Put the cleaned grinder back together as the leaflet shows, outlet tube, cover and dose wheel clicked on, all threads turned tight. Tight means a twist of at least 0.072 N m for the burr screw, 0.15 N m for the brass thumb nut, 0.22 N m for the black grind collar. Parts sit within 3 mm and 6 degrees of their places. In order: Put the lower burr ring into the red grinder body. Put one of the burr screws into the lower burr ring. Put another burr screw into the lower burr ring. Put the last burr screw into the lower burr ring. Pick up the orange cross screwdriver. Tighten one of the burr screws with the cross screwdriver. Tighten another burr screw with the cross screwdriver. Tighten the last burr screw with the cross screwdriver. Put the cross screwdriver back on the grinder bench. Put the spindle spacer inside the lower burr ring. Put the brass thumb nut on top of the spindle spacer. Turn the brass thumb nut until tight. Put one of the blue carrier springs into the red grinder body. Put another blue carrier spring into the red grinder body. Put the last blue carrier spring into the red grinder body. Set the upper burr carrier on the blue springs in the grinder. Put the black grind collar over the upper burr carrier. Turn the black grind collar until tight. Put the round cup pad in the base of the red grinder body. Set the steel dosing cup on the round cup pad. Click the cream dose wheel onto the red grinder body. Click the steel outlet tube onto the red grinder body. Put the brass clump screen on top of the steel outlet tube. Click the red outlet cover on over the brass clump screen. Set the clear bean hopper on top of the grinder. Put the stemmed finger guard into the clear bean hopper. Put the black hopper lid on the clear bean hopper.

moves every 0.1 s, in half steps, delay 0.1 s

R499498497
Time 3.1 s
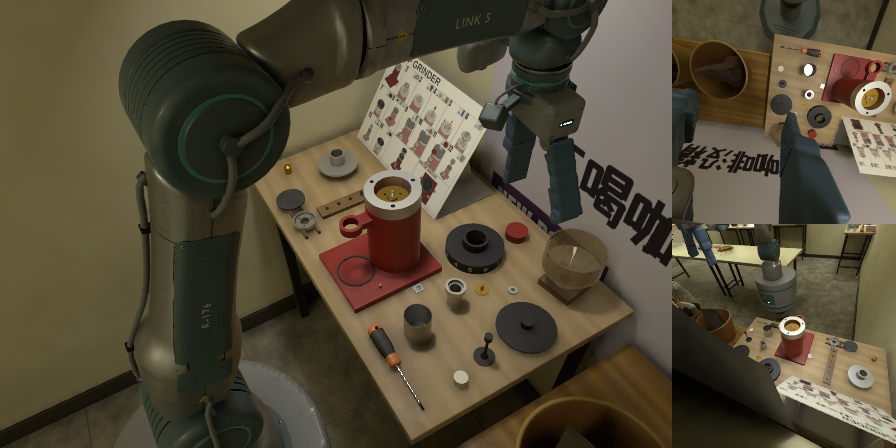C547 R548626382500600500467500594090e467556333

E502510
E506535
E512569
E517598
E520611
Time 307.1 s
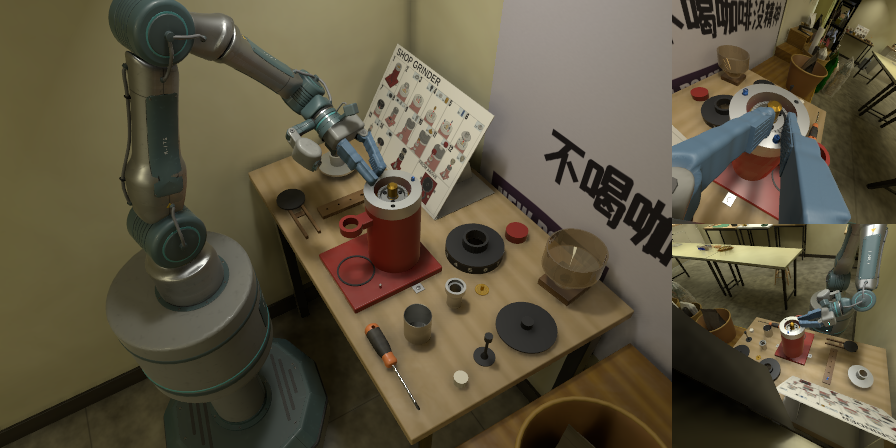C547 R501684453559545433426495432013e414591449

R509476569500484500500
R517506601502472499500
R520542614500464497500
R519570612502456499500
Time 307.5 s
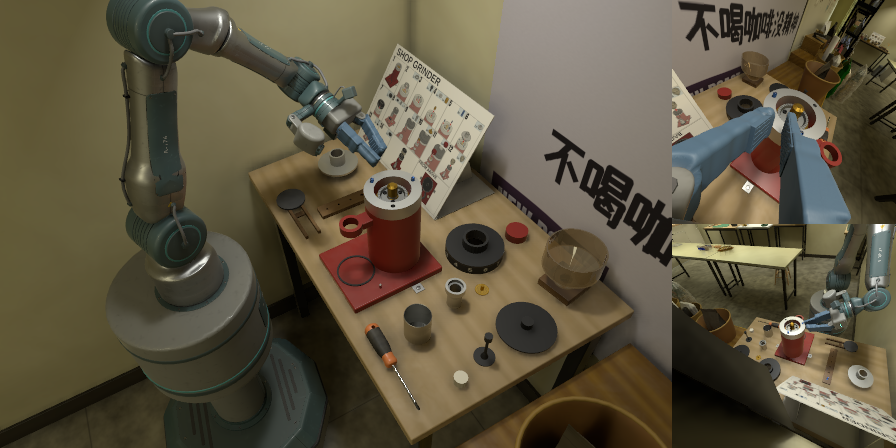C547 R503683467567545441436495423013e412591451

R517582607502450499503
R514592596502448499503
R515598591502446499500
R513606584502448499500
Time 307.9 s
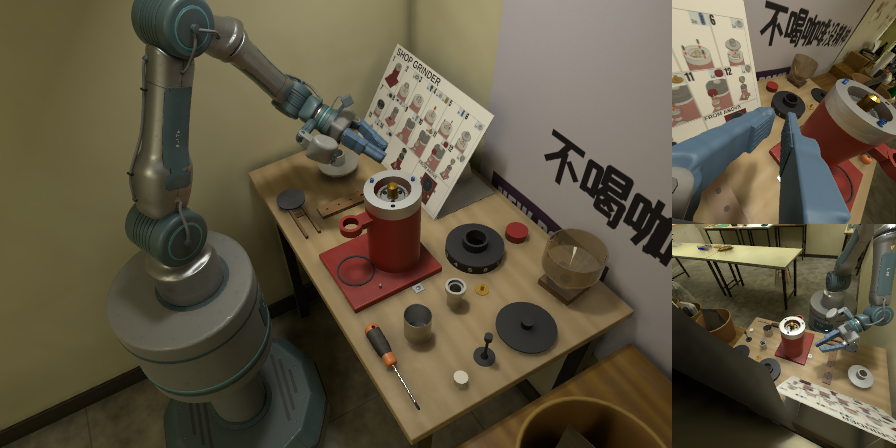C547 R508702491584544469468496405013e420598466

R510610580502450500500
R506612572502454500500
R506606560502460502500
R504588542502472502500
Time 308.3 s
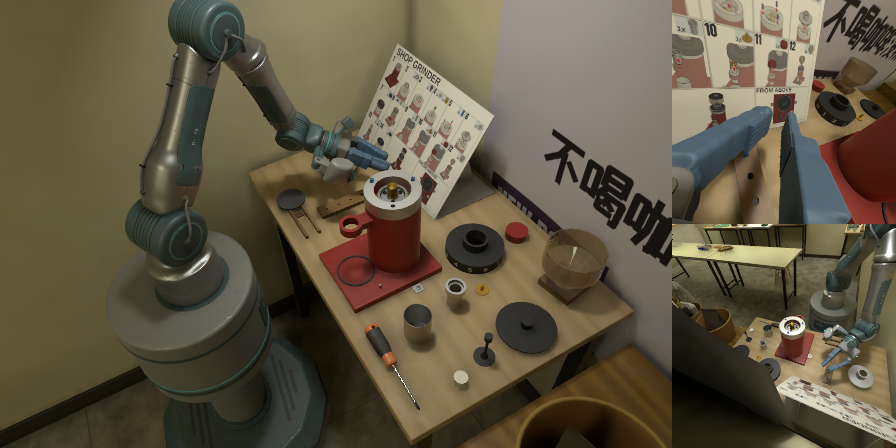C547 R510724506590543496498496400016e430608479

R502566528502482502500
R500540516502490500500
R499520506502494500500
hold
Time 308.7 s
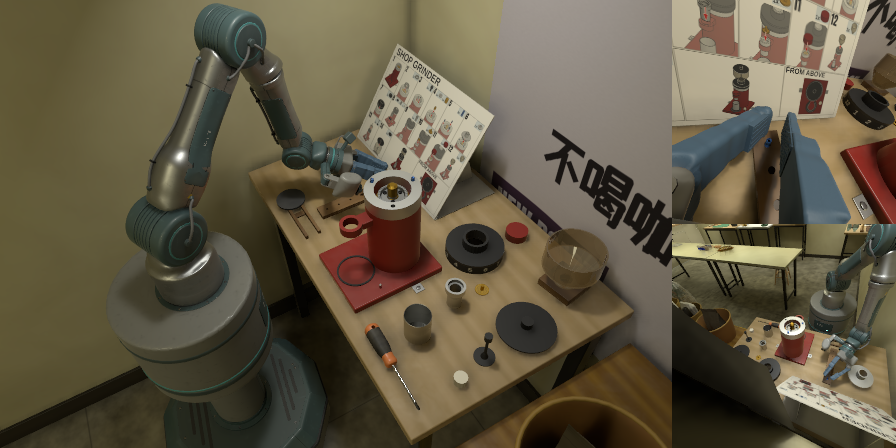C547 R510733511590543504506496400016e434615484

hold
hold
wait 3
R504506503500500500497
R509516505
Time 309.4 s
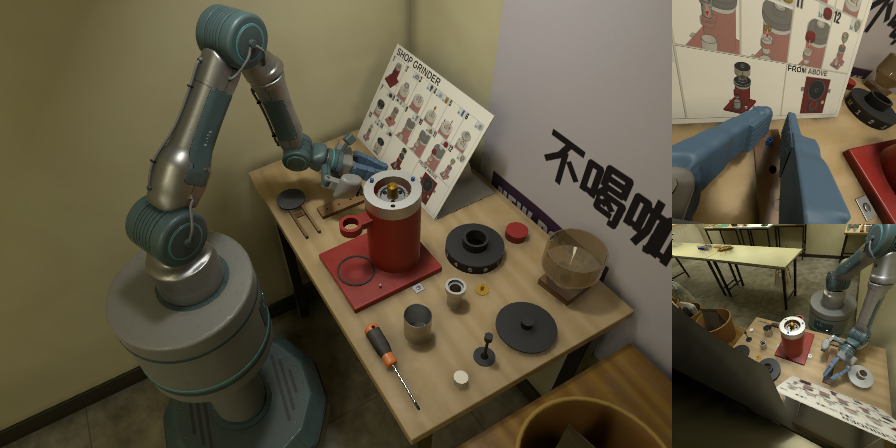C547 R510734511590544505507497400016e435616485

R509526505
R504528503
R500522502
R498512502
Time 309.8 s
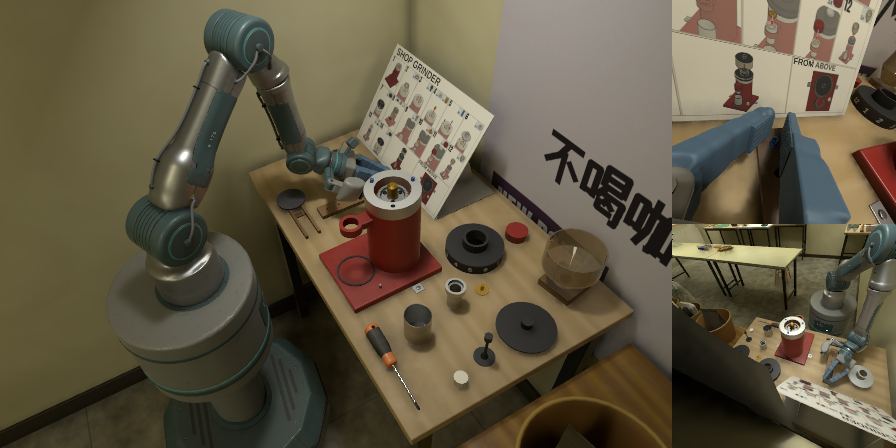C547 R512739512590544505507497400013e438619487

hold
hold
R498500498500498502494
R498498498
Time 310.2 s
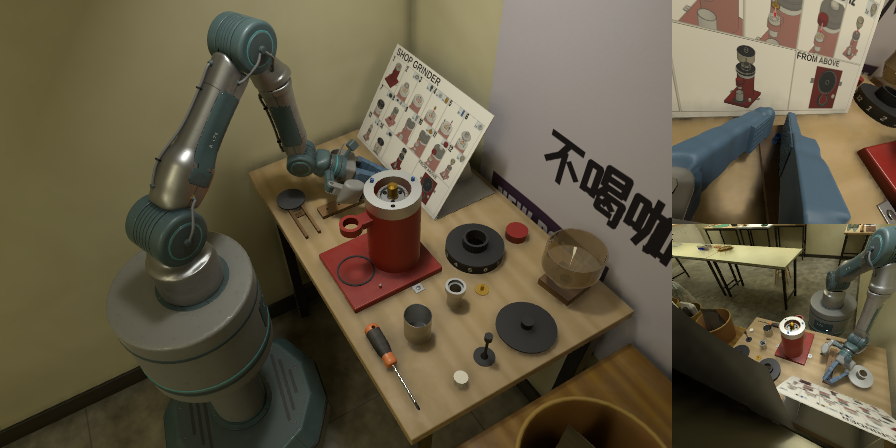C547 R512740512590543505507497400013e438621489

R498498498500500500500
R498498498500500500497
hold
hold
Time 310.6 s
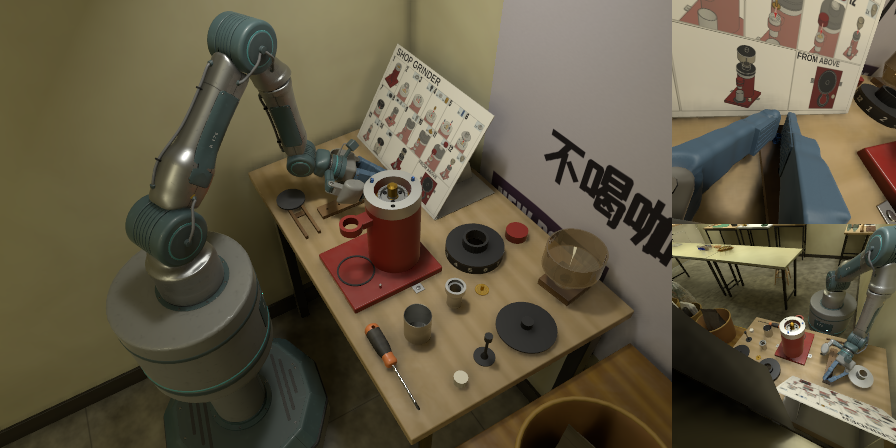C547 R512740513590543505507497400006e438621488

hold
hold
R498484498500502500500
R499464494500504500500
R499434482500510500500
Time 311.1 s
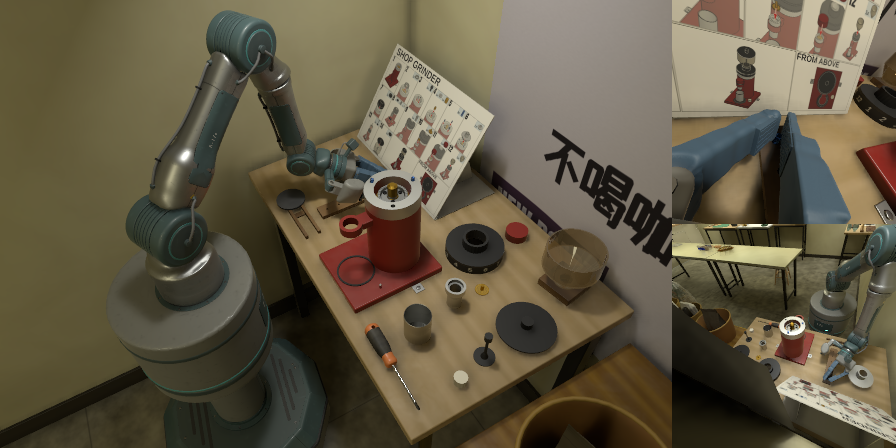C547 R512739513590544505507496400006e438620488

R499412465500518500500
R501390450500530500500
R500380440500538500500
R499380430500546500500
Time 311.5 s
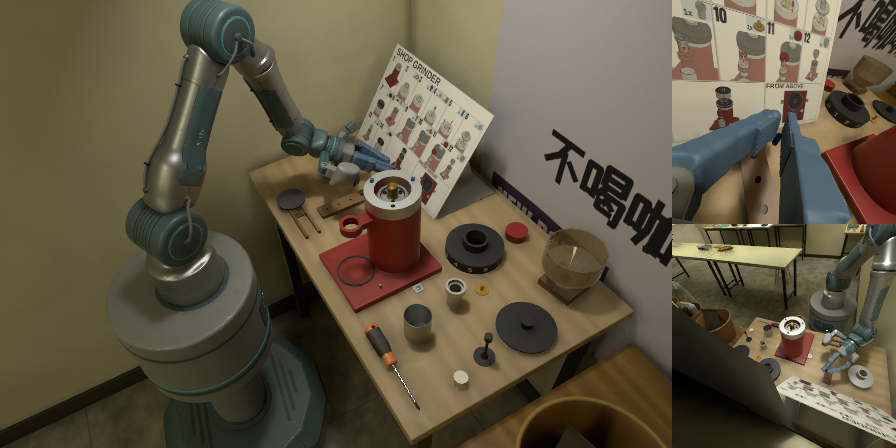C547 R512721505589544491492496400006e430609479

R498386422500550498500
R499392414500554498500
R498398409500554500500
R497404401500556500500
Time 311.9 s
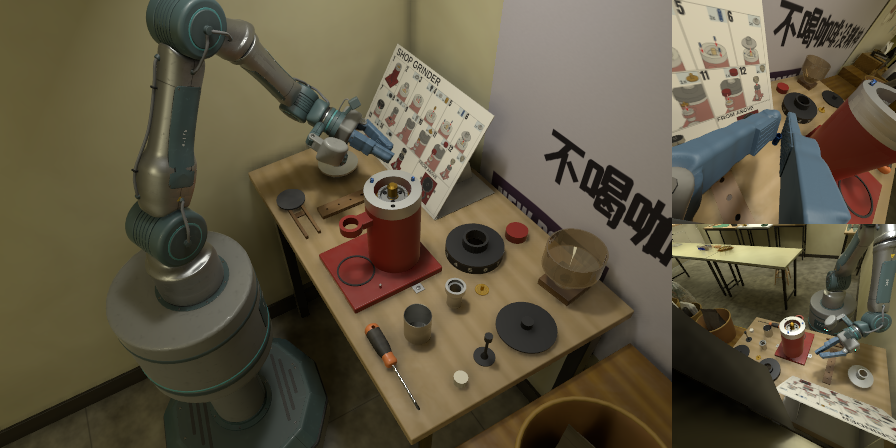C547 R511699490582544463460497408006e422599467

R495410396499556498500
R494420388497556499500
R493428383497556499500
R495442372497554500500
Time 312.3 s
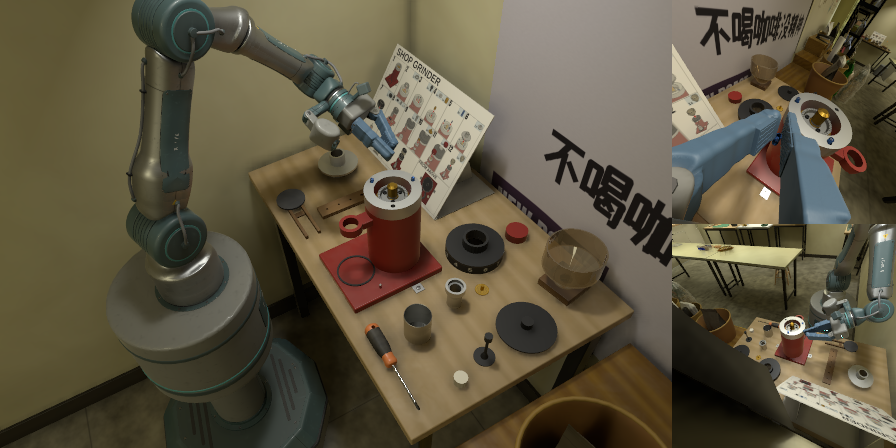C547 R511683469562545436430497429006e419595458

R492458368499550499500
R493484370499544499500
R493506381498538499500
R495524409498528499500
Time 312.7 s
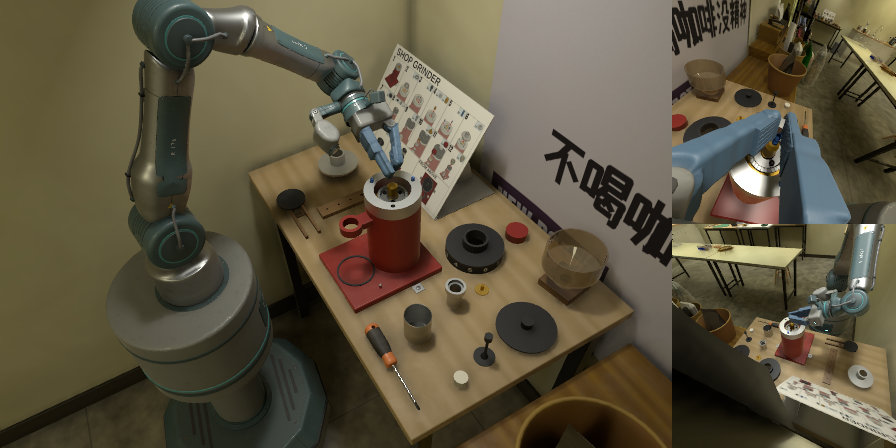C547 R510677444539545420411497455006e421593451

R495530437498518499500
R496524464498510499500
R498512481
R499502493
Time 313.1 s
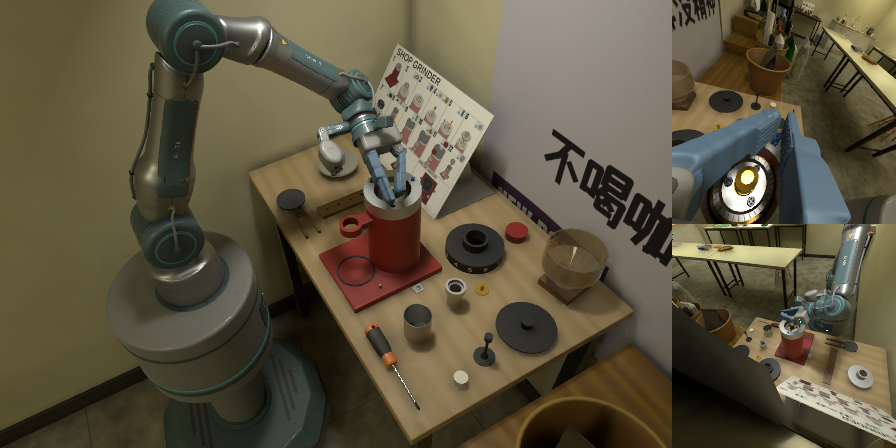C547 R510682433530544415406497465006e426594449

hold
hold
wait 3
R498502499500500504500
R501504498499500506500
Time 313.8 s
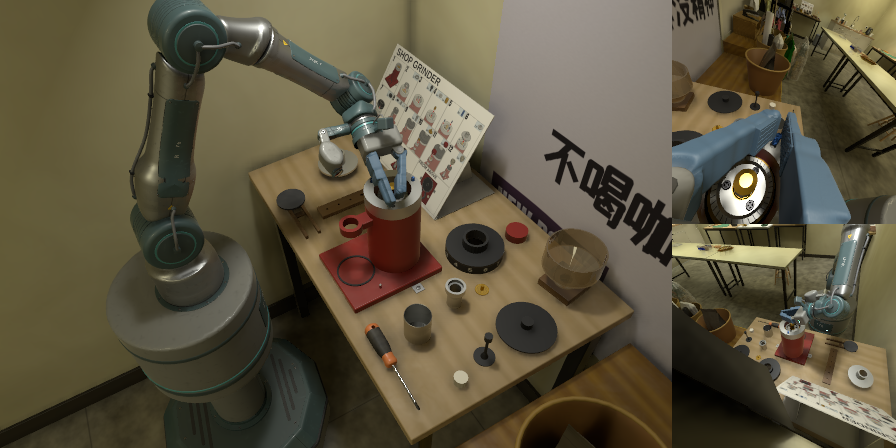C547 R510682432529544415406496465006e427595449

R501506498
R501506498501500503500
R498508499
R498508499
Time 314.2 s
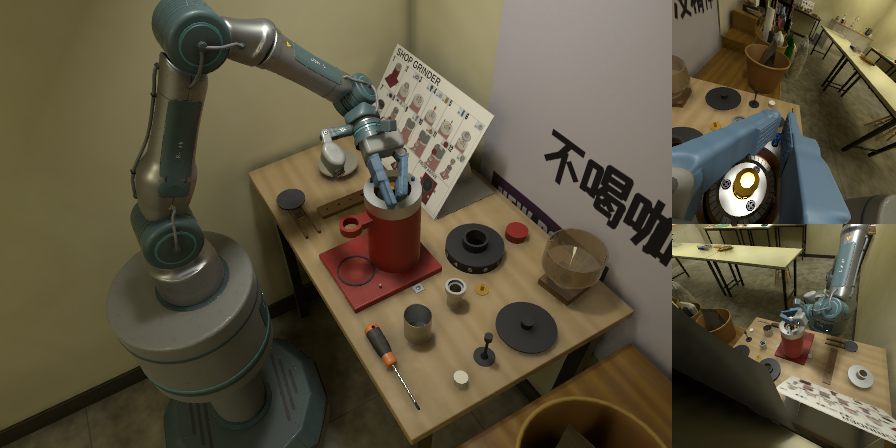C547 R510684432528545415406493466006e428595449

R496508498
R498506499
hold
hold
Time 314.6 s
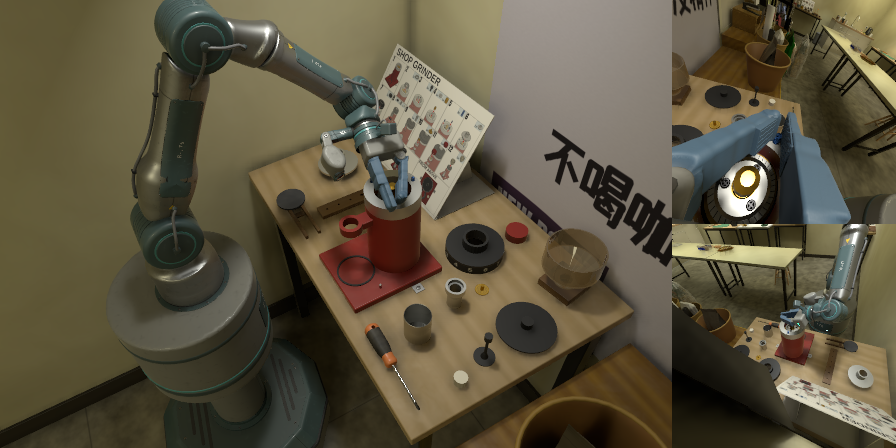C547 R510686432528545415406493465006e429596450

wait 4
R497498501
hold
hold
hold
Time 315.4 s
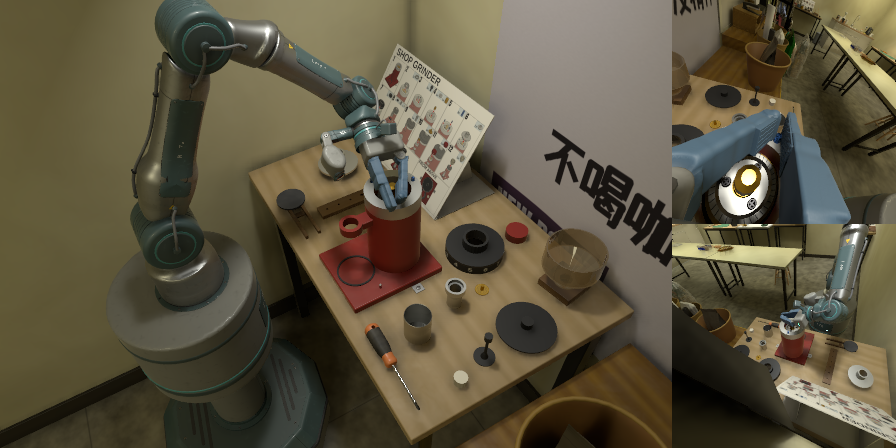C547 R510686432528545415406493465006e429596450

R497498496500500500507
hold
R498498499
hold
hold
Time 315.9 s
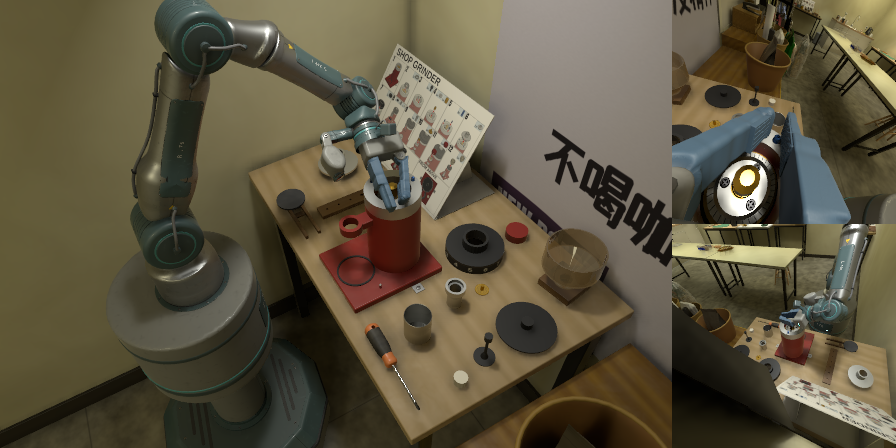C547 R510686432528545415406493465013e429596450

hold
R496482498
R493468505
R480454537508500502500
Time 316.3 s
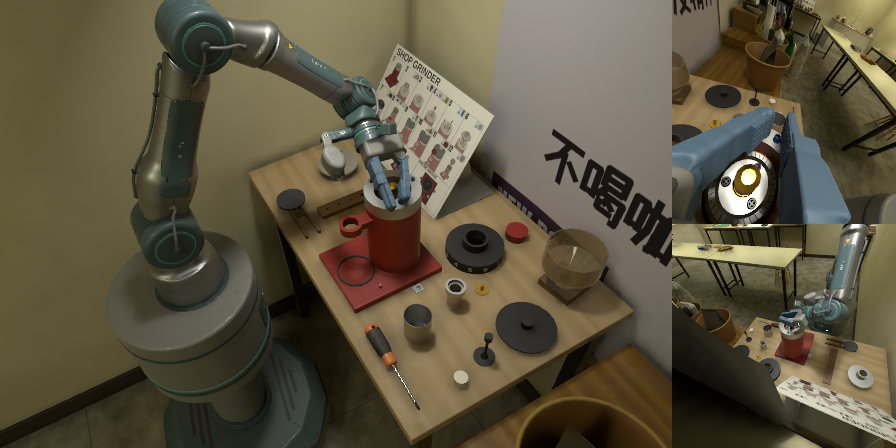C547 R510684432528545415406493465013e427595449

R467456573515500506500
R456472603523498508500
R451498616528498510509
R448520622534498513500
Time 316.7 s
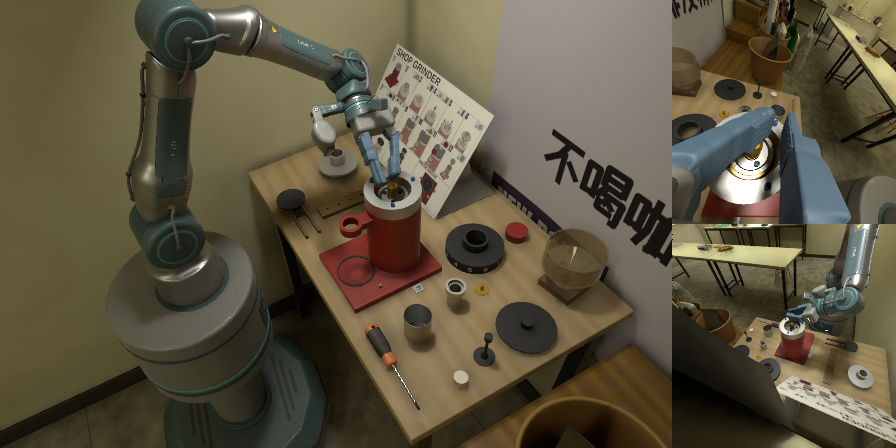C547 R503678448527555421407494464013e420593450

R448534619536500514518
R449546615538500513500
R451552612540500513508
R454556609540500513500
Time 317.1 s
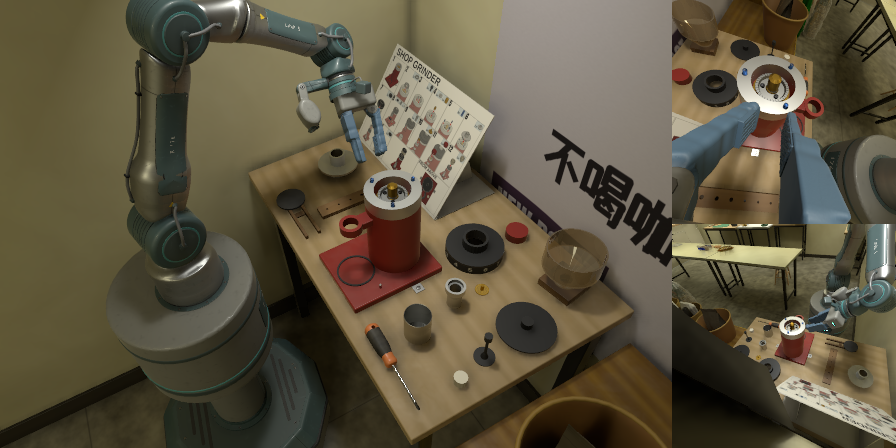C547 R493685471522574437408495461036e418593454

R456558607542502513509
R454564607542502513500
R453566604542502515506
R454570604540504513500
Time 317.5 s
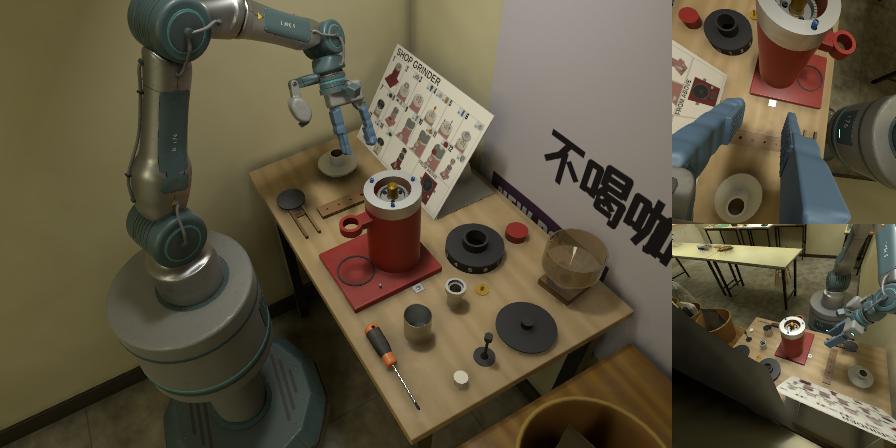C547 R485695490515588456408497461048e418594457

R454572604539506511500
R455576605537506509500
R455578603537506511500
R458578600532506511500
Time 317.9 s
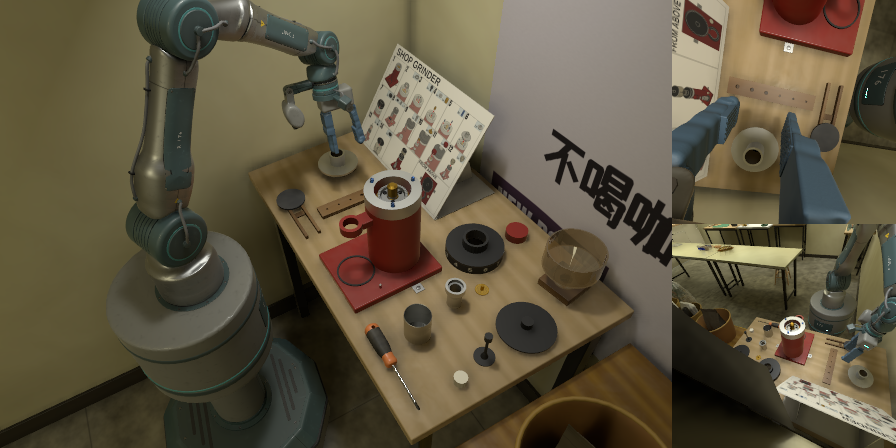C547 R476710511508597479407499463054e420596462

R460576592527506508500
R466564575521506506500
R476548555516504504500
R485528531
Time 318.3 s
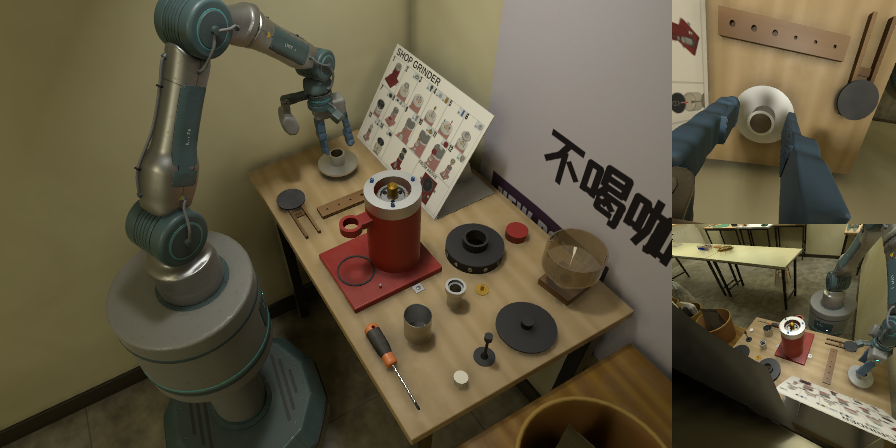C547 R468725530501600495406500466054e423602471

R492514516506502502500
hold
R498500499
hold
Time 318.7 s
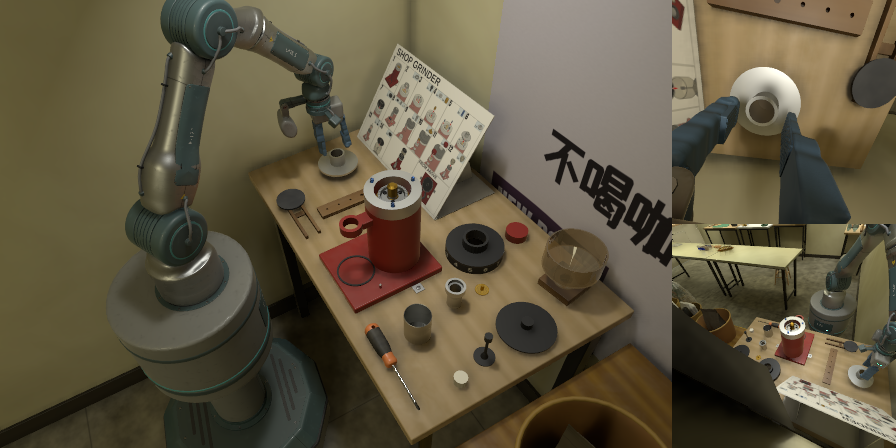C547 R466729534500600499405500467054e425604474

hold
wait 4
R504512499
R508530503
R508544503
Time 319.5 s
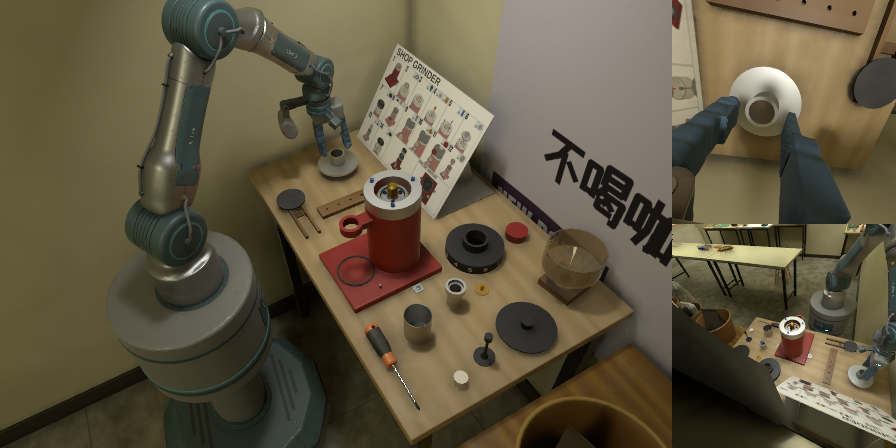C547 R467731534500600500405500467054e425604475

R504542499500500500493
R503528497
R504514499
R504502499
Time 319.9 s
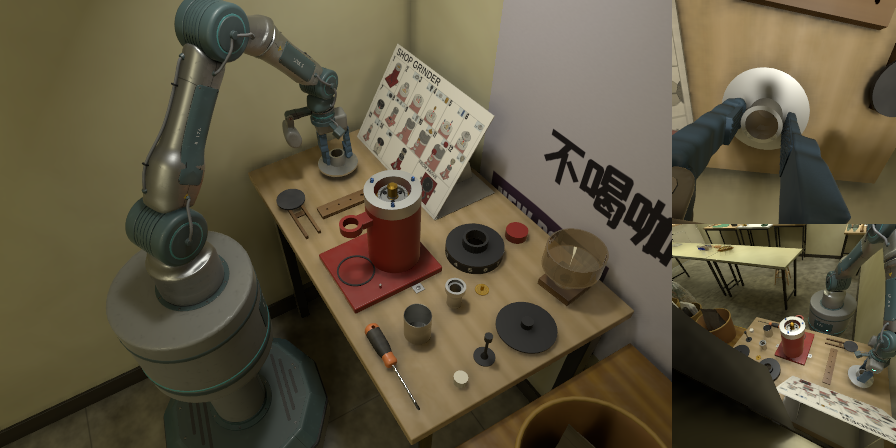C547 R468738535500600499405499467047e428608479

hold
hold
R498498499501500498488
hold
